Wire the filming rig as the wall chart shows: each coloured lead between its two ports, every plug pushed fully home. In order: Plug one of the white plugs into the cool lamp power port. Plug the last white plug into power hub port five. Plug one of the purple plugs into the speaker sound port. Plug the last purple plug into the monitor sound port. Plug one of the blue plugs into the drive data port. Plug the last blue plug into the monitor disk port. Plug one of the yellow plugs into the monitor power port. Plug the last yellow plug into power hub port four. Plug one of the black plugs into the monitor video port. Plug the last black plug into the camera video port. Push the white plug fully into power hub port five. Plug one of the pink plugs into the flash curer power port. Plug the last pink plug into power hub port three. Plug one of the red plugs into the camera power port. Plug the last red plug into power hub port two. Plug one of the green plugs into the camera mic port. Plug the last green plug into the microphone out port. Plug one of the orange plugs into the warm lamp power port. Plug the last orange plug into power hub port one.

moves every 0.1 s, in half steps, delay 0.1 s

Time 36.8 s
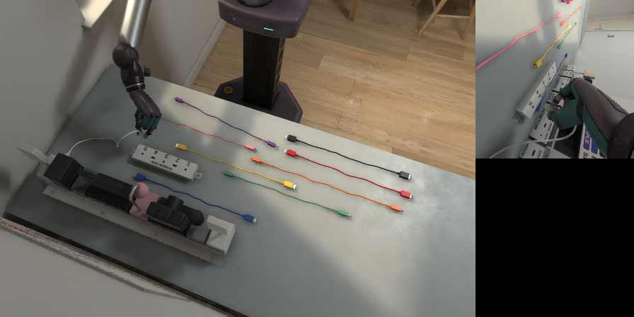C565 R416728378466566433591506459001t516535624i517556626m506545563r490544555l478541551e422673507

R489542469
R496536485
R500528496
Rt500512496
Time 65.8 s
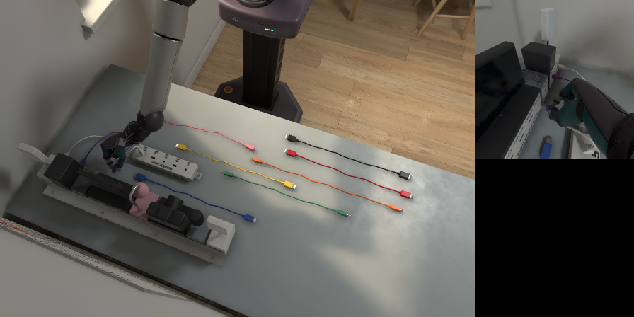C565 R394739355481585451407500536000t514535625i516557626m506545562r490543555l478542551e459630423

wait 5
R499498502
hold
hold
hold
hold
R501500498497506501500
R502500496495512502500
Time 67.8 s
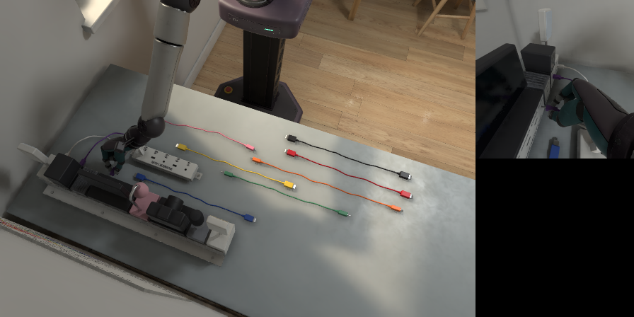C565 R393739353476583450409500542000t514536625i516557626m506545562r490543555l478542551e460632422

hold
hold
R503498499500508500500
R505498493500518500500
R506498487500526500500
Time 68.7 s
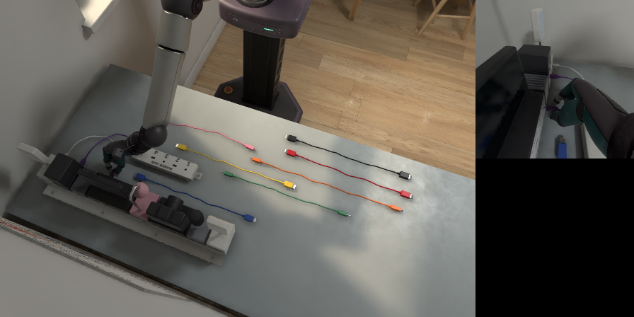C565 R393739351469584455417500556000t512537624i516558626m506545562r490543555l478542551e460637419

R496500483498500499500t506526489i505472487
R495498482498492499500t506528488i505469485
R494498484498486499500t507527488
hold
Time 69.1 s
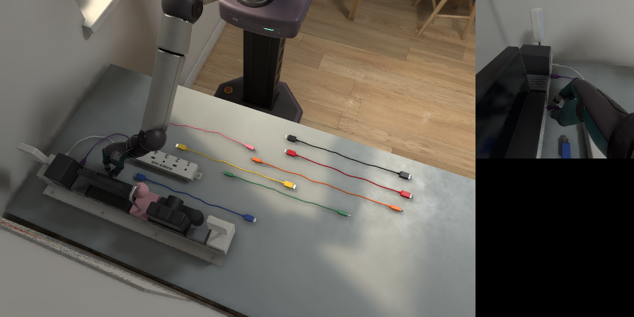C565 R393739350468584455418500557000t511539624i516559627m506545562r490543555l478542551e460639419

hold
hold
hold
R499500493500496500500t508524490i506471487m500500501r500499501l500499501
R499500493500494500500t506512495i503484493m500500504r500498504l501498502
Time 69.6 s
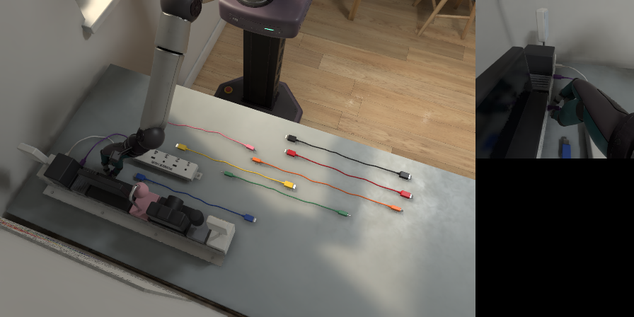C565 R392739349471584454416500554000t510539624i516559626m506545562r490543555l478542551e460639420

R500500496500492500500t505497500i500498498m500500506r500498507l501499505
R499500497500490500500t505492501i500504499m500499507r500498508l501498505
R497498501500488500500t506491501r500500504
R499496506500488500500i500503500m500500502r500500502l500500502
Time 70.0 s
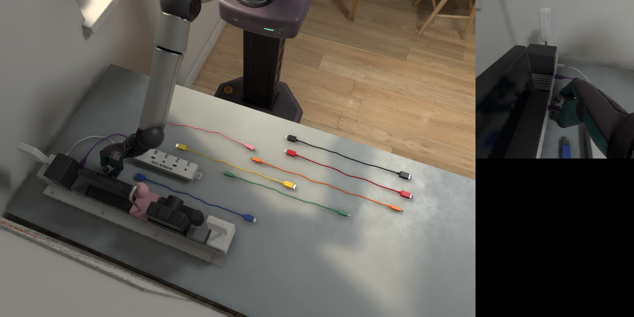C565 R392739349472584453414500551002t513536624i515561626m506544568r490541562l479540555e459638420

R499488508500486500500t503494501m500500502r500500502l500500502
R500478509501484498500i499500500m500500502
R501460513501482498500m500500502l500500502
R508444517503482499500t500501500i500499500m500500502r500500501l500500501
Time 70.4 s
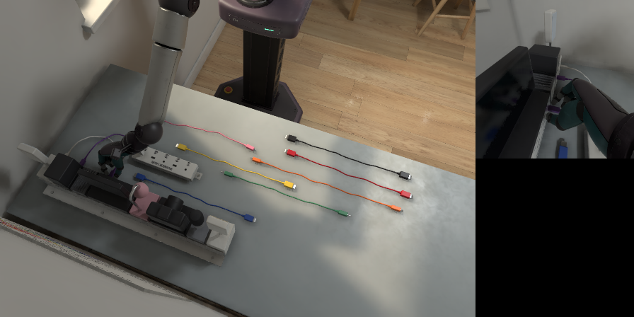C565 R392738349476584452410500544010t516529625i515563626m506544572r490540565l478539558e459635421

R531432513500478500500t499502500
R559428504500472500500m500500502
R594434488500462500500t499502500
R620442475500454500500
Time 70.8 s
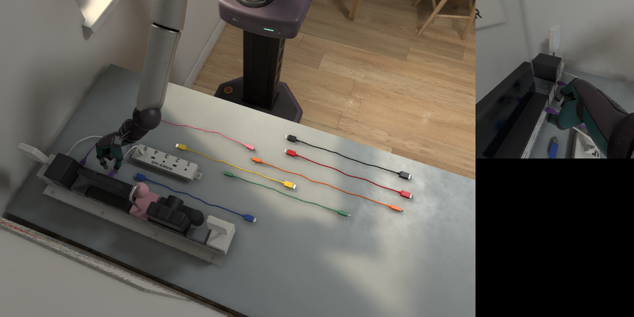C565 R396728351483585449405500532008t516530625i515563626m506544574r490540566l478539559e460623426

R637448465500446500500
R640450463500444500500
R644452460499442497500
R644454460499442497500
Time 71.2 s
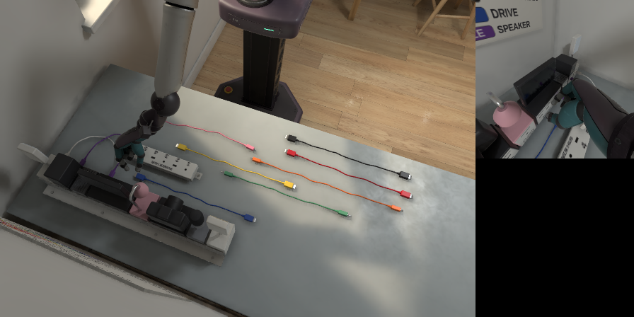C565 R418718345498585447400499503007t515531625i515562626m506544574r490540566l478539559e468610429

R642462459499442497500
R641472461500442500500
R642498459498442499500
R640522458498442499500
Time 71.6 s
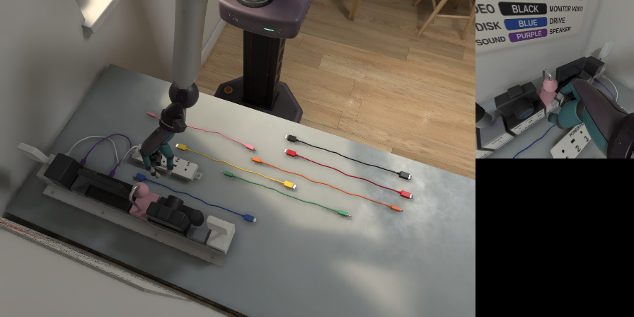C565 R443712338516585449405500470007t515531625i515562626m506544574r490540566l478539559e473604432

R637544459498442499500
R638552457498442499500
R638556457499444497500
R638556457499444497500
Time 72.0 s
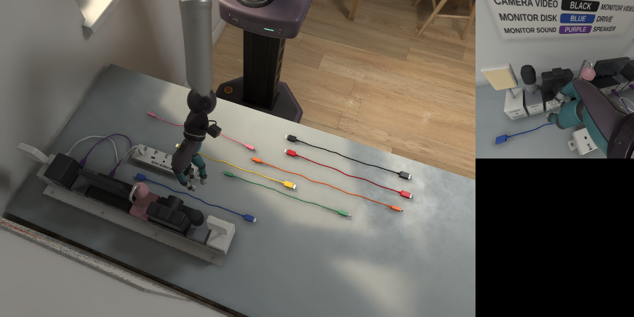C565 R468718331532584457420500440007t515531625i515562626m506544574r490540566l478539559e469609430

R638558457499444497500
R633558459498446499500
R610562467498454499500
R580566476498466499500
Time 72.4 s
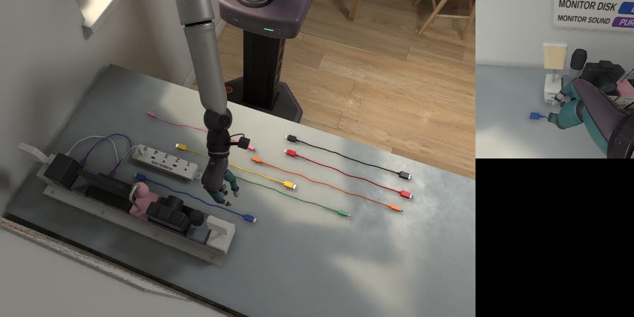C565 R492727324545584470444501417007t515531625i515562626m506544574r490540566l478539559e466622423

R545560487498480499500
R519546495
R504526500
hold
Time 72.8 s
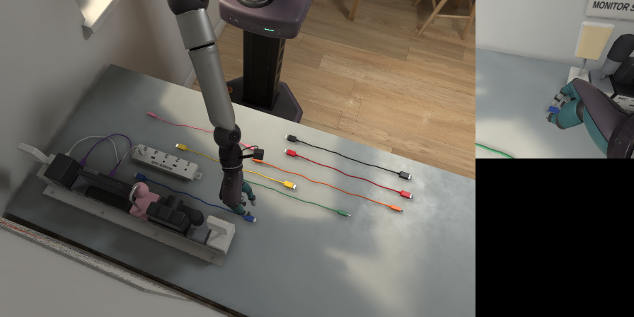C565 R503738321549584477458500409007t515531625i515562626m506544574r490540566l478539559e464634418

hold
hold
hold
R498504499t500494500i500506500
R497510497
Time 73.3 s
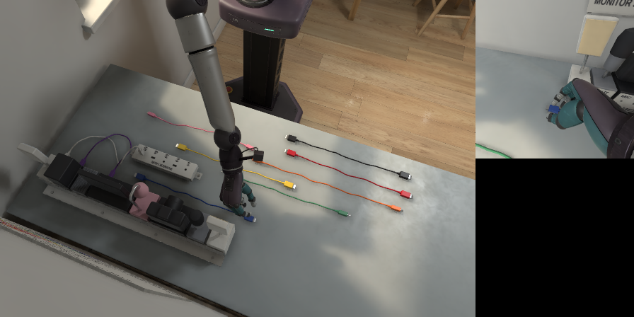C565 R502739321549584477458500409007t515531625i515562626m506544574r490540566l478539559e464636418

R495518491
R493526486
R491530485
R493532486
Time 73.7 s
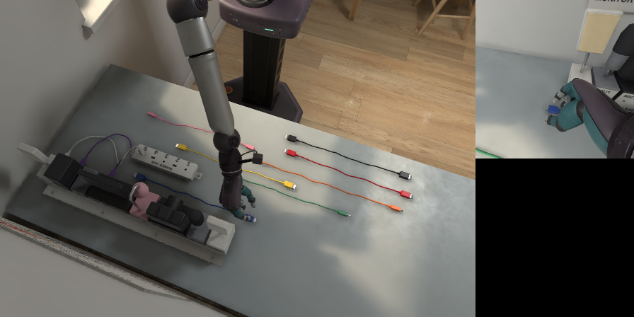C565 R502742319549584477458500409016t515525625i516568626m506544574r490540566l478539559e464639417

R493528491
R496524494
R498520499
R499512502
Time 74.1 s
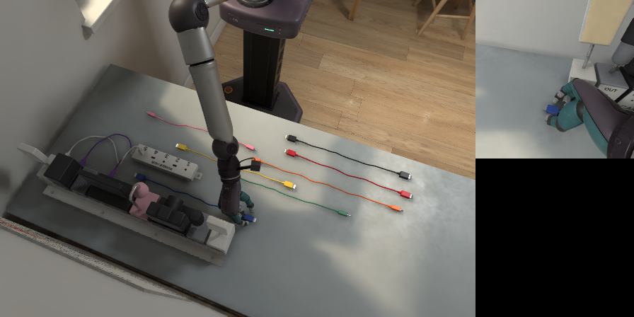C565 R501748317550584477458500409016t515525625i516568626m506544574r490540566l478539559e464644415

hold
R498504504
hold
Rt498499500
Ri499501500
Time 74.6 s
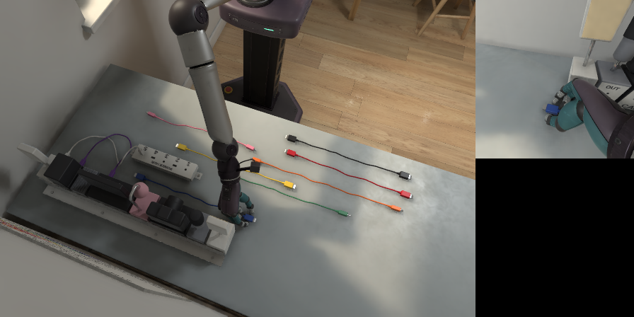C565 R501749317550584477458500409016t516525625i515568625m506544574r490540566l478539559e463646415

hold
Rt498506500i499495500
Rt499506500i500495500
Ri500494500
Rt499506500i501494500
Rt499506500i501494500
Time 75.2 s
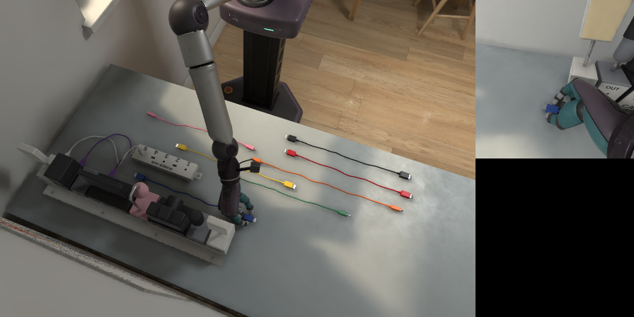C565 R501749317550584477458500409009t516530625i515564626m506544574r490540566l478539559e463646415

Rt499506500i501493500
Rt499506498i501494498
Rt500517494i502484494m500500497r500500498l501500499
Rt501527489i504475488r500500497l501500497
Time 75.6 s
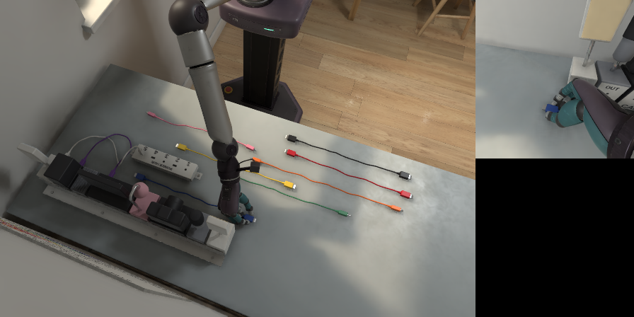C565 R500749317550584477458500409006t517532625i516561626m506544574r490540566l478539559e463646415

Rt502530487i505473487m500500497
Ri505472487m500500497r500500497
Ri504473487m500500497r500500497l500500498
Rm500500497l500500498
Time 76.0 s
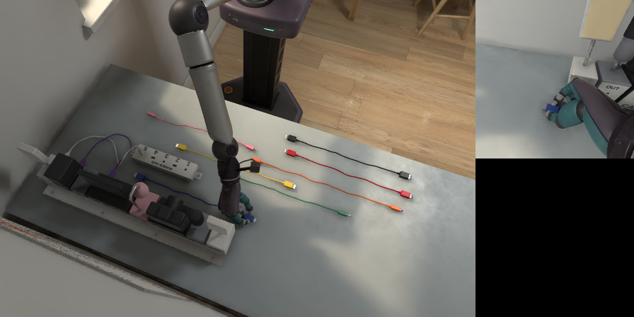C565 R501749317550584477458500409004t517533625i516559625m507544570r490540562l479539556e463646415

Rm500500497r500500497l500501498
hold
Rm500500497r500501497l500501498
R501500503
R501488503t501529488m500500497r500501498l500501498
R498472506500502500500
R486446513501504498500t501526490i504476490m500501498r499501498
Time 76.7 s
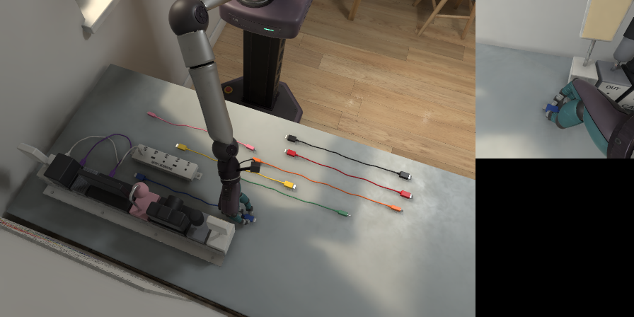C565 R501749317549584477458500409004t517533624i516559625m507544565r490541558l478541552e464646415

R469424526503508497500t501518494i503484494m500501498l500501499
R444410548506514496500t500514496i501487496
R422408569511520496500t502515495i500485494r500501499
R403408584511524494500i501485495
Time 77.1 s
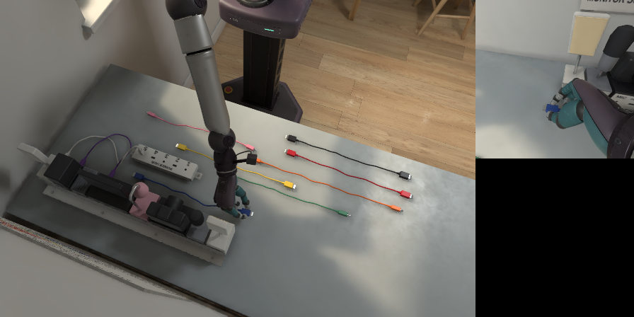C565 R497738320550583476454502411005t515533625i517560626m507545562r490542556l478542551e463634419

R397408588512526492500t503519493i503482493r500501500
R395410592512526492500t502522492i503480492
R395410592512526492500t502524491i504477490
R395410592512526492500t503526490i505474489
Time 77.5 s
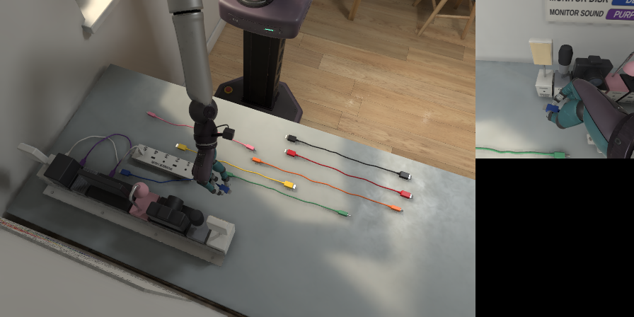C565 R480723334549583474442509419005t516533624i515560626m507545562r490543556l478542551e461614432

R395408592510526491500t503529488i504472487
R395408592510526491500t505528488
R395408592508526491500
R396410590508526492500t505529488e549428567
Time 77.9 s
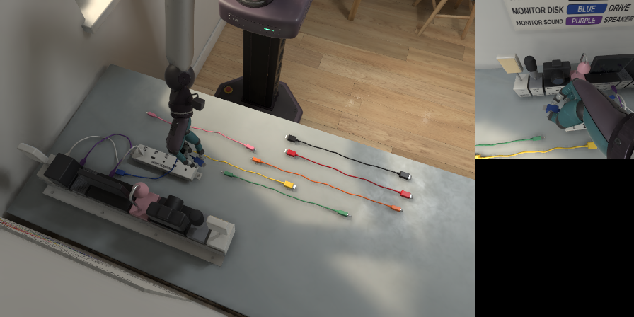C565 R462708349549582471430517430004t515533624i516560626m507545562r490543556l478542551e464598446

R396410590507526494500e554436562
R398408591507526494500
R398408591505526493500
R399410593504526495500
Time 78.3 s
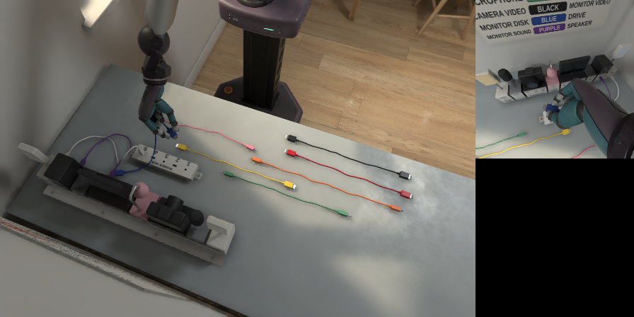C565 R445692364547582467421522442004t516533624i516560626m507545562r490543556l478542551e472587458

R404414596503528497500
R432432606503526497500
R465454620503526499500
R505482635501526498500t503525490i504475489
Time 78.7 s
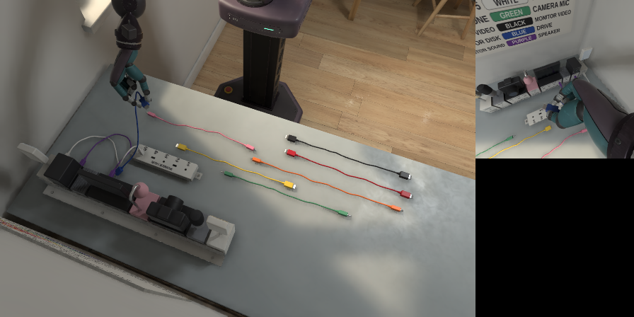C565 R429678380543581461414525456004t516533624i516560626m507545562r490543556l478542551e480580467

R532500647500526500500t504527489i505473488
R550512652500526500500t504525490i504475489
R554516652501526503500t504527489i504473488
R545522633500526504500t503529488i505472488
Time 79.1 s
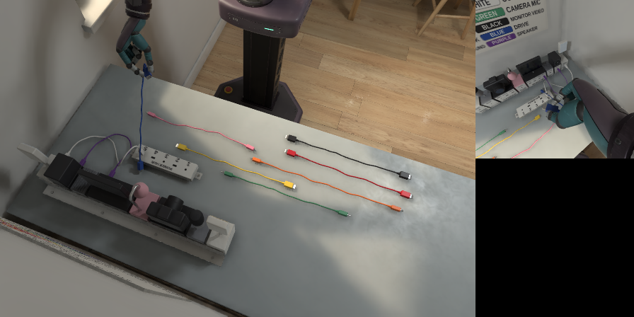C565 R431676403537581455408525470004t517533624i515560625m507545562r490543556l478542551e492575480

R526530601500526504500
R490546539500526504500i505472487
R453560478501526507500
R424572428501526507500t501521492i503478491
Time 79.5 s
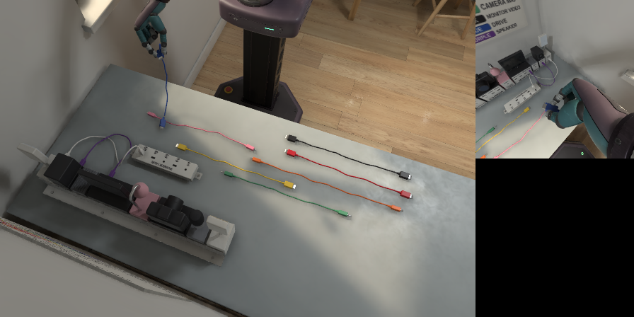C565 R436681421527582449404523485004t518534624i517560626m507545562r490543556l478542551e502573487

R412578407502526510500t501517494i502482493
R408578399502528510500t501520493i502479491e332558451
R408576395500528511500t502523491i501476489e342572443
R409574393499528513500t502526490i503474488e365582424
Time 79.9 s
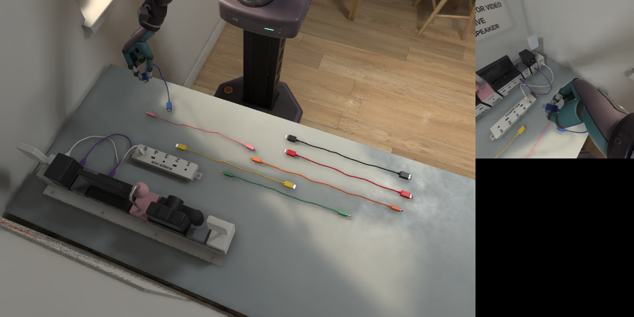C565 R422694408516584447402518500005t518533625i518560626m507545562r490543556l478542551e479579478

R408574390501528513500t503529488i502472486e385590409
R408574390500528515500e407596399
R408574390502528516500i505472487e422604392
R409576393502528516500
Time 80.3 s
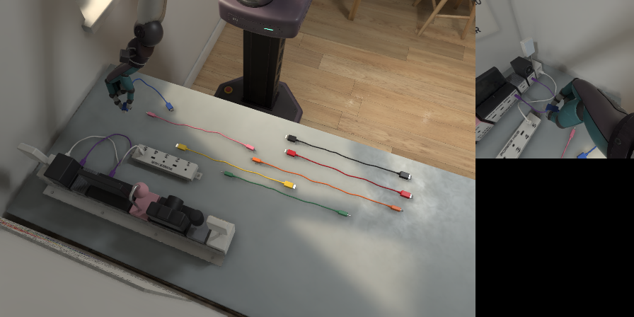C565 R405707390502584446402512516004t518533625i516559625m507545562r490543556l478542551e458593465

R411576394503526514500
R418578402503524514500
R430578411503520512500
R450576428
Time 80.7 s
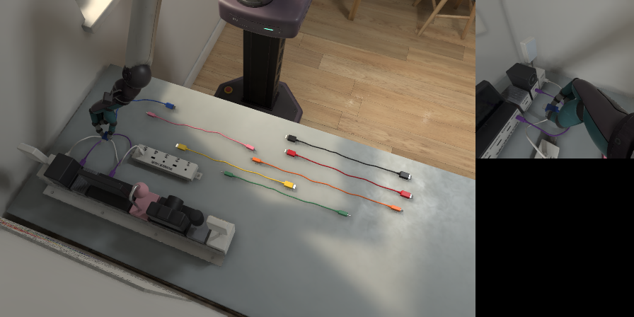C565 R390720372487585449405504530004t518533625i516559625m507545562r490543556l478542551e448612447

R467574444500508504500
R480564461
R489554471
R493540482t501526490i504476490
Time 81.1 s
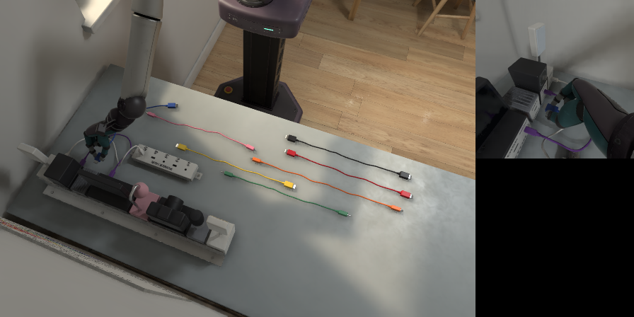C565 R382733361482585451407501536004t518533625i516559625m507545562r490543556l478542551e445629437

R497528488499500502500t500518494i503484494
R499514493t499514496i501487496
Rt500514496i499486495
Rt501514496
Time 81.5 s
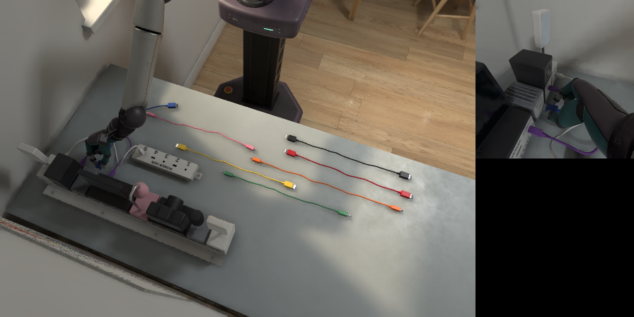C565 R381739359481585451407500536005t517533625i517560626m507545562r490543556l478542551e445635434

hold
hold
R501500498502500505500
R502498494502500510500
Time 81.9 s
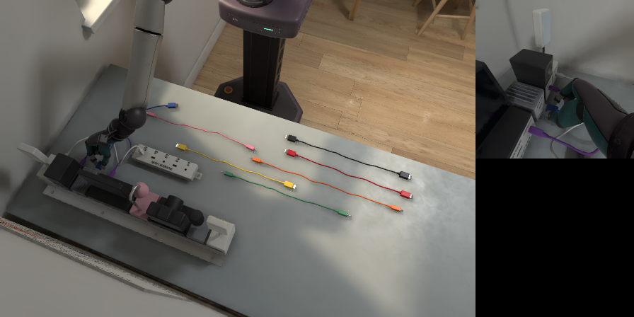C565 R381739358481585451407500537005t517533625i515560626m507545562r490543556l478542551e445635434

R502498490502500512500
R500496489
R500498491500500504500
R498498495
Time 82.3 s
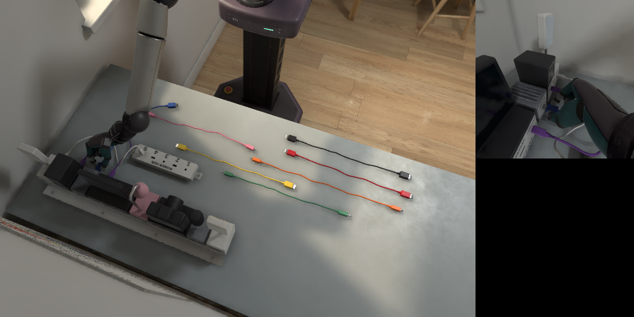C565 R381739357476584452407495536005t517533625i515560626m507545562r490543556l478542551e446637431

hold
hold
Rt502517494i503483494
Rt503520493i504480492
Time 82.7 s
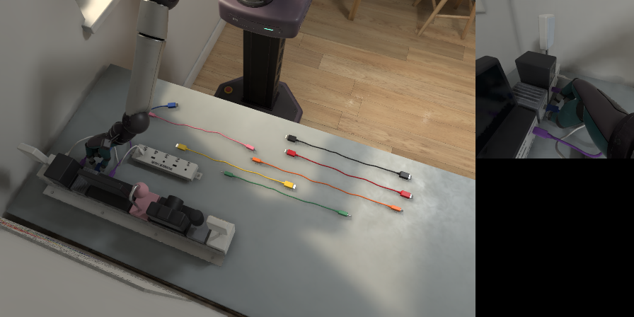C565 R381739356476584452407494537005t516533625i515560626m507545562r490543556l478542551e447637431

Rt503523492i504478491
Rt503525490i504475489
Rt503527488i504473487
R501498498500504500500t504529488i505472487
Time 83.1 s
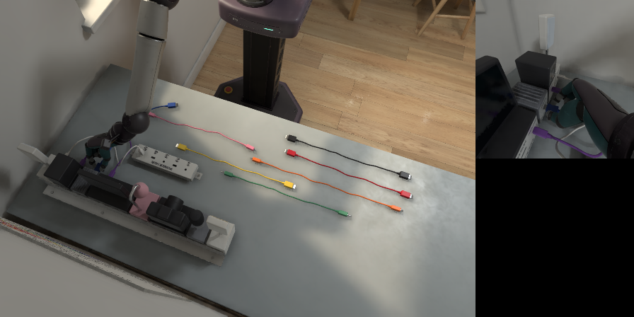C565 R381739356476584452407494537004t516533625i516560626m507545562r490543556l478542551e447637431

R502498494500512500500
R506498492497520501500
R507500488497526501500
R508500486497526501500
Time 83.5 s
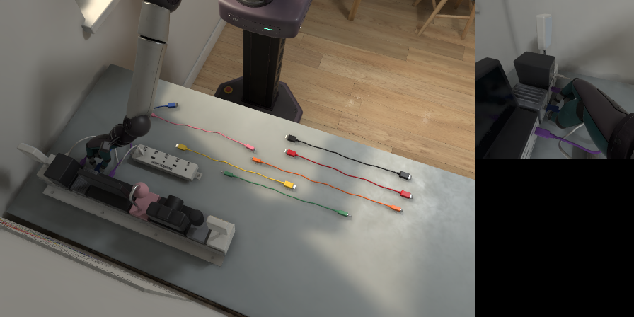C565 R381739356472584454410494543004t516533625i516560626m507545562r490543556l478542551e447639430

R505500483498522499500
R503500482500516500500
R502498481
R499500482500500500500
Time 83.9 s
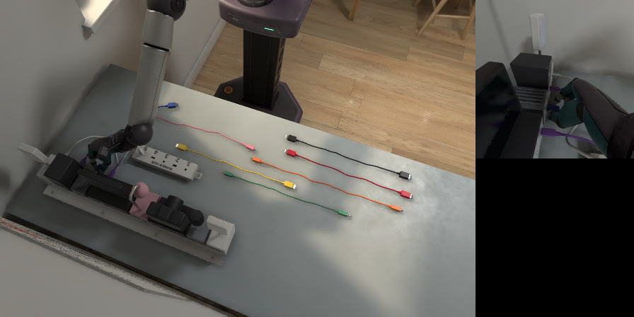C565 R381739355466584458416494554004t515534624i515561626m507545562r490543556l478542551e449643427

R495498482498490499500
R496500485498486499500t506526489
R497498488
hold
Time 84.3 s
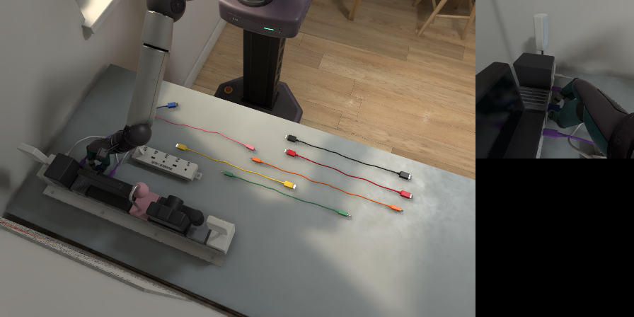C565 R380739354468584457414494551003t513536624i515562626m507545562r490543556l478542551e449644427

Rt509525489
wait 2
Rt505513496i503484495
R500500491498496499500t500499500i500499500
R498500495498494499500t500498500i500502500
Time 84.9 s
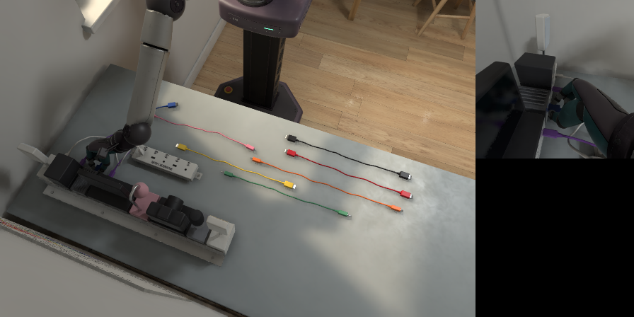C565 R381739353469584456414494550003t513536624i515563626m507545562r490543556l478542551e449643427

R497500501499492497500t501495500i500503499
R499500508499490497500t502492501i500503499m500500502r500499502l500499501
R498498510500490496500t504492501i500502499m500497504r500497503l501498505
R496490509498488495500t504492501i500500499m500500507r500498506l500498503
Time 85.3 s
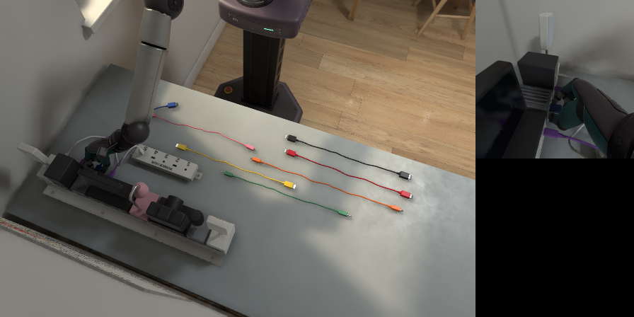C565 R380739353472584454411496546010t512531624i515567626m507545563r490542557l478542551e448642428

R497478512498486495500t504495501i500499500m500497506r500499504l501498505
R500458515498486495500m500500504l500500503
R506444522499484497500i500499500r500500502
R517430536501476507500t499502500m499500502r500500502l500500502
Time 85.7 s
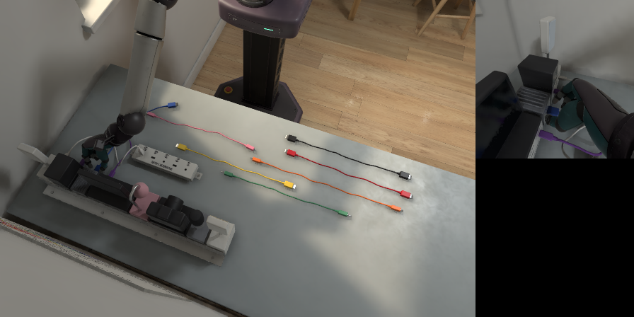C565 R380735355478585452408499539015t516525625i515567626m507543570r490540562l478540557e446637432

R532428551505466519500t499503500i500499500r500500502
R539438565507458529500m500500502r500500502
R546452570505452533500m500500502r500500502l501500501e529418530
R546464570505448535500r500500502
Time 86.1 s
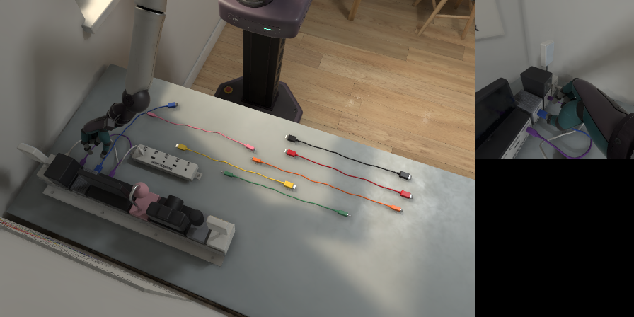C565 R385724363478584450403487520012t516527625i515567626m506543572r490540564l478540558e448622438

R550468572502442536500m500501502
R552468572498438536500l500499501
R554464576494434534500
R557460579490430528500
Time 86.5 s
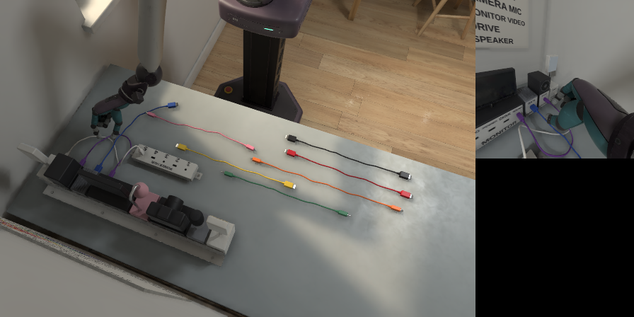C565 R392718375478580444407466488012t516527625i515566626m507543574r490540566l479539560e447612447

R559458584490426524500
R560468587490422518500
R558486588493422510500
R556504587497422503500e473508587
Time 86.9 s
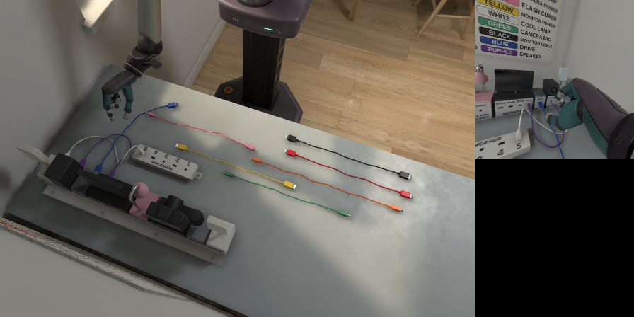C565 R403712389494575434425453454012t516527625i515566626m507543574r490540566l478539560e440608468

R554526591505418493500e487510531
R559546595514412487500e490518493
R561560596529408482500
R564566595540408483500
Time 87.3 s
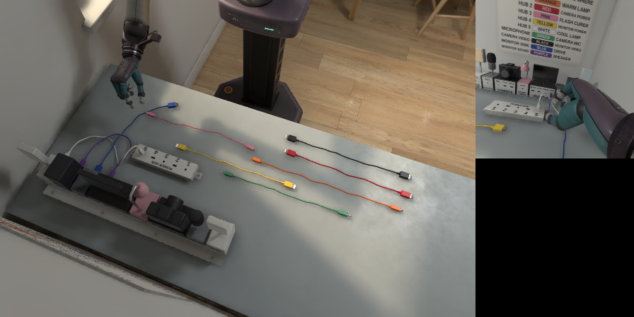C565 R414717404527576441453457423012t516527625i515566626m507543574r490540566l478539560e437609477

R561564592550410485500
R560562587555414489500
R552564572553426494500
R541566552542442499500
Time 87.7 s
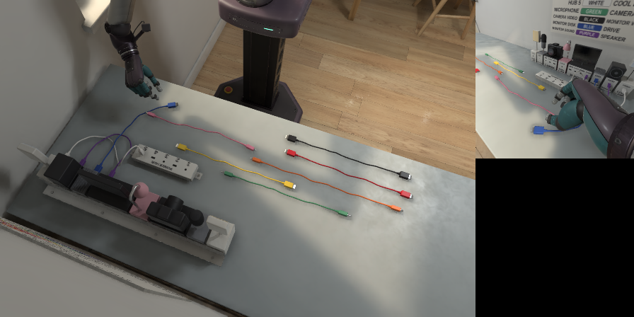C565 R425728420553583485496485401012t516527625i515566626m507543574r490540566l478539560e436614468

R523562532526464500500
R512550514513480501500
R504532506
R502516501
